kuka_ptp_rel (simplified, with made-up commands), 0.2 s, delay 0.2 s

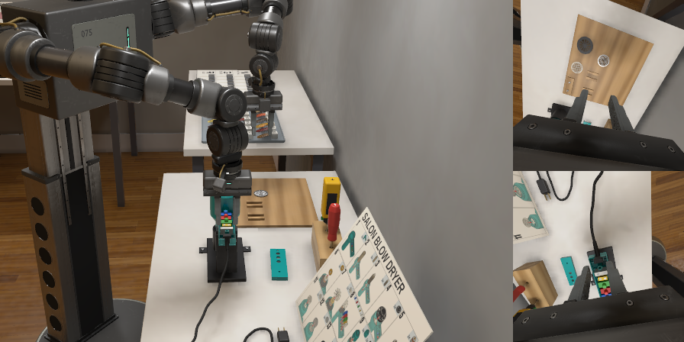R joints 94 3 -115 71 -67 11 31, 583 -76 199, 0 0 -100, -78 -62 0, 29. L joints 107 52 -120 128 -71 -2 115, 405 343 251, 0 0 -100, 74 67 0, 38. Torso joints 851. Base. Camera 1304 -1054 900, -50 76 -43, 83 56 2

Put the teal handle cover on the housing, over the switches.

R: PTP_REL {A1 0.03, A2 -0.07, A3 0.04, A4 0.08, A5 -0.06, A6 -0.05, A7 0.13}
L: PTP_REL {A1 0.02, A2 0.18, A3 -0.03, A4 0.06, A5 0.01, A6 -0.05, A7 -0.11}
SET_base({forward 0.0, left 0.0, turn_left -0.22})
